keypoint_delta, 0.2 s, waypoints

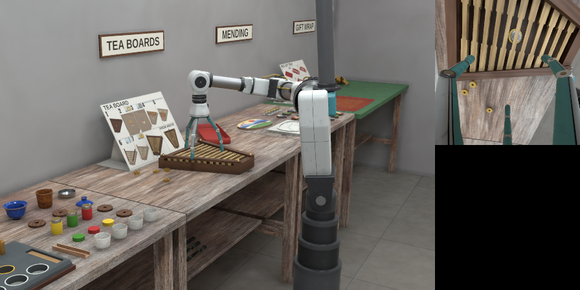R -69 599 2126, 1 100 0, 67 -1 -74, 172, tips 0 -91 201, 80 47 201, -80 47 201. Base. Camera 687, 0 26 97, 100 -1 0

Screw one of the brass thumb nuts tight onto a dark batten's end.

R501500500495499504501501496t500495499i503502499m497502499 B500500500
